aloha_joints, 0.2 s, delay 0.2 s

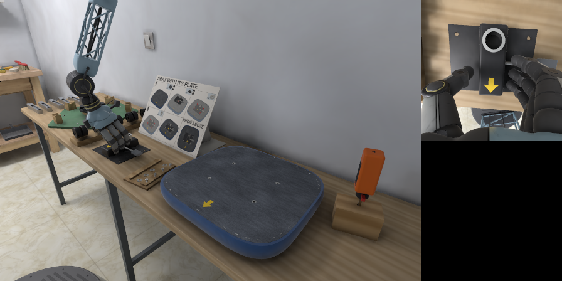R joints 12 81 11 122 16 -42 75, 510 0 827, 30 -6 -95, -18 -98 0, 72, tips 0 -49 176, 30 46 178, 0 46 178, -30 46 178. Torso joints 848. Base. Camera -132 -847 1288, 78 46 -43, 50 -87 -2
[0.205, 1.416, 0.199, 2.130, 0.286, -0.735, 1.302, 0.47, 0.000, -0.049, 0.176, 0.030, 0.046, 0.178, 0.000, 0.046, 0.178, -0.030, 0.046, 0.178, 0.848, 0.000, 0.000, 0.000]

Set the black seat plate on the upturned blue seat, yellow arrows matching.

[0.203, 1.433, 0.196, 2.107, 0.283, -0.730, 1.302, 0.47, 0.000, -0.048, 0.176, 0.030, 0.046, 0.178, 0.000, 0.046, 0.178, -0.030, 0.046, 0.178, 0.848, 0.000, 0.000, 0.000]
